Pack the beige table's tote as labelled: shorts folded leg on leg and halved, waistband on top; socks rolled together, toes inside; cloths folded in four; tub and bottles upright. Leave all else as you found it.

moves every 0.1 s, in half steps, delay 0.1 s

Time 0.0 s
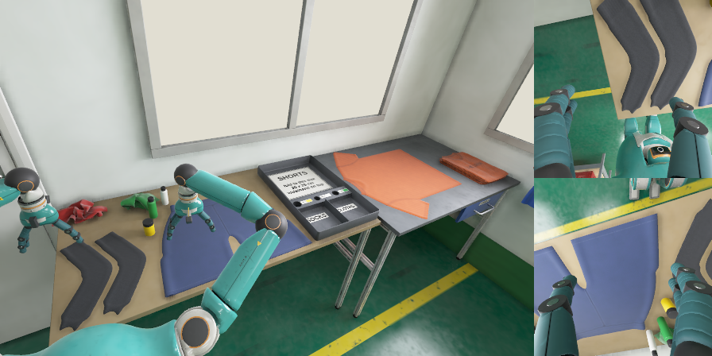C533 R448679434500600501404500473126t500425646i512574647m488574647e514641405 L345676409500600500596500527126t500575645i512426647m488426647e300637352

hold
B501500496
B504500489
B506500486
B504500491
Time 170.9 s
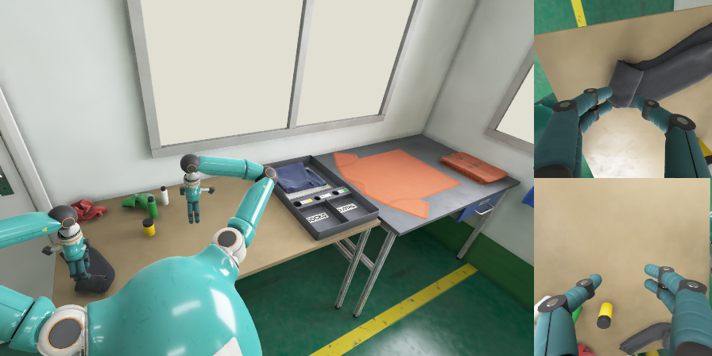C533 R442692471500600500520500402059t500461645i512537647m488538647e511655489 L363706408500600500470500596029t500524645i512477647m488477647e326632345

hold
hold
hold
Le491516504
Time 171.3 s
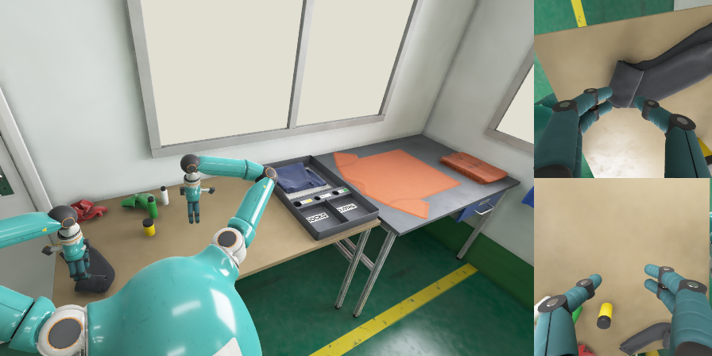C533 R442692471500600500520500402059t500461645i512537647m488538647e511655489 L363706408500600500470500596029t500524645i512477647m488477647e326632345

Le481532504
Le478538507
Le479538508
Le481536509
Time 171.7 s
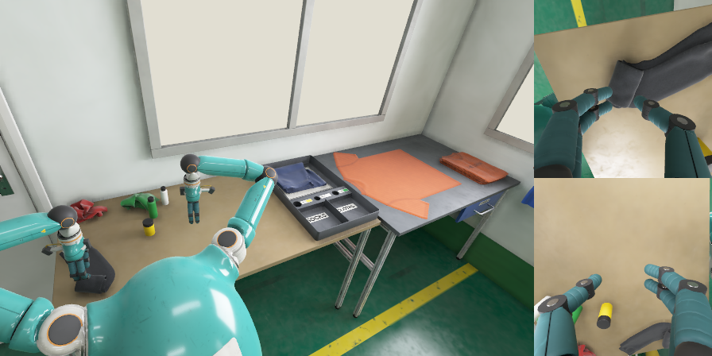C533 R442692471500600500520500402059t500461645i512537647m488538647e511655489 L363706408500600501470499596029t500524645i512477647m488477647e321640346

Le483536507
Le483540510
Le484540512
Le485538511
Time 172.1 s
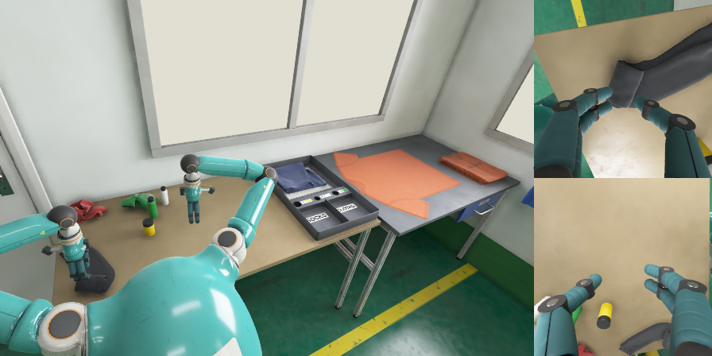C533 R442692471500600500520500402059t500461645i512537647m488538647e511655489 L363706408500600501470499596029t500524645i512477647m488477647e318648348

Le487538512
Le489538515
Le489540515
Le489548518
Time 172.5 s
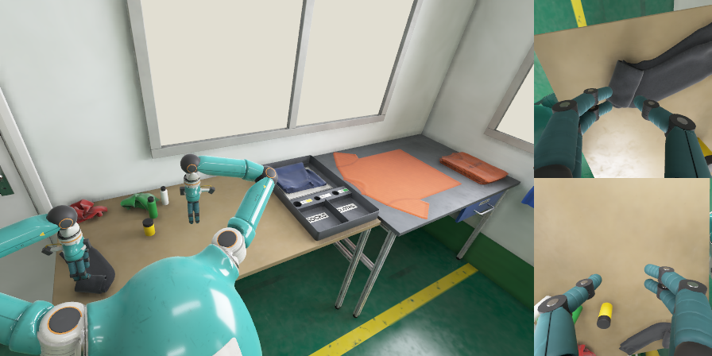C533 R442692471500600500520500402059t500461645i512537647m488538647e511655489 L363706408500600501471499596029t500524645i512477647m488477647e315657351

Le489550518
L500502497500502500500e494534512
L502502493503506500500e496518498
L503502488506512501500e498508487
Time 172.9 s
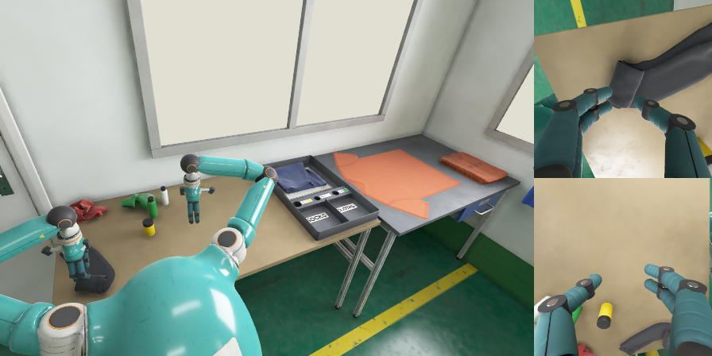C533 R442692471500600500520500402059t500461645i512537647m488538647e511655489 L363706407500600502473498596029t500524645i512477647m488477647e313665353

L501506482506518501500e497500472
L501512482508520501500e498500467
L501516482508522501500
L501518487508522501500
